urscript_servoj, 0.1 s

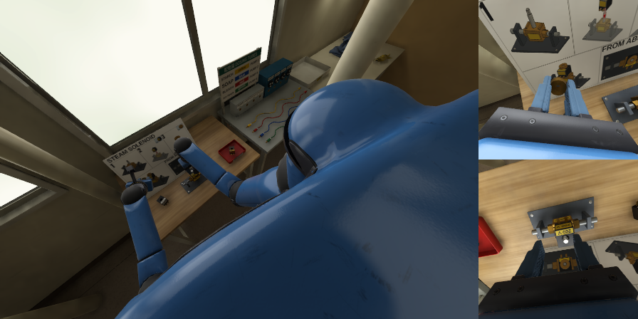R joints -8 17 86 -1 -98 9, 552 -151 135, 8 0 -100, 3 100 0, 52. L joints -16 10 91 -4 -57 165, 639 73 174, 69 -14 -72, -42 -88 -24, 27. Torso joints 845. Base. Camera 81 -46 906, 38 -36 -85, -69 -72 0
servoj([-0.1401, 0.2945, 1.5028, -0.0111, -1.7176, 0.1639]) # right
rq_move(113) # right
servoj([-0.2714, 0.1821, 1.5841, -0.0629, -0.9943, 2.8827]) # left
rq_move(182) # left
set_torso([0.845])
set_base([0.000, 0.000, 0.0000])

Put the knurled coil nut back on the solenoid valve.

servoj([-0.0759, 0.1291, 1.7364, -0.0470, -1.5838, 0.1744]) # right
servoj([-0.3522, 0.2520, 1.5504, -0.0697, -1.1826, 2.8814]) # left
rq_move(255) # left
set_base([0.000, 0.000, -0.0003])
